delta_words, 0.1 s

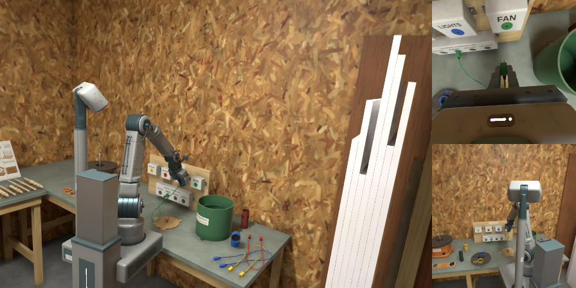R -151 657 1776, 28 86 42, 83 1 -56, 14. Base. Camera 892, 2 22 98, 100 -8 0

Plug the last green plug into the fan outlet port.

R right 31 down 19 away 22 ccw 1 close 13 B500500500
